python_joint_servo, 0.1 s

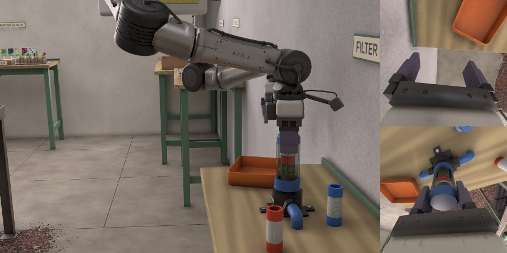R joints 59 26 -84 76 65 -75 -160, 560 -145 158, 0 0 -100, 52 -86 0, 52. L joints -14 -1 -3 122 11 -89 131, 353 172 142, 31 -24 -92, -78 -61 -10, 94. Torso joints 543. Camera 1117 -1081 445, -66 72 -22, 74 67 -2
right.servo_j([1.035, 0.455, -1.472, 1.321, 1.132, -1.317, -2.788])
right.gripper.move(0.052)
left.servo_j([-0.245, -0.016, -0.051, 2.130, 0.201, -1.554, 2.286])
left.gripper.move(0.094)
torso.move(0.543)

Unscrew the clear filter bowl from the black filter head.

right.servo_j([1.045, 0.456, -1.492, 1.325, 1.143, -1.307, -2.953])
right.gripper.move(0.062)
left.servo_j([-0.246, -0.015, -0.050, 2.131, 0.201, -1.554, 2.286])
